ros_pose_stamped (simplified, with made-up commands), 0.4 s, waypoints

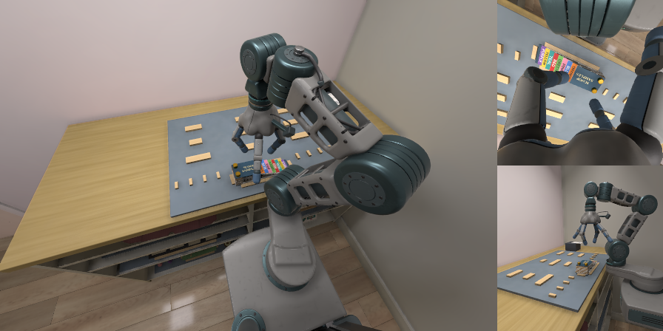R 357 9 1139, 0 0 -100, 34 94 0, 60, tips 0 -40 158, 124 0 138, 0 39 158, -124 0 138. Base. Head -17 53. Camera 11 142 1544, 58 -17 -80, -29 -96 0
pose: {position: {x: 0.3566, y: 0.0087, z: 1.1388}, orientation: {x: -0.175, y: -0.985, z: 0.000, w: 0.001}}
gripper: {position: 0.0597}
thumb: {thumb_x: 0.0000, thumb_y: -0.0395, thumb_z: 0.1575}
index: {index_x: 0.1238, index_y: 0.0000, index_z: 0.1380}
middle: {middle_x: 0.0000, middle_y: 0.0392, middle_z: 0.1575}
ring: {ring_x: -0.1237, ring_y: 0.0000, ring_z: 0.1384}
base: {forward: 0.0000, left: 0.0000, turn_left: 0.000}
head: {pan: -0.290, tilt: 0.927}

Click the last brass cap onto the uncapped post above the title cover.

finished: true
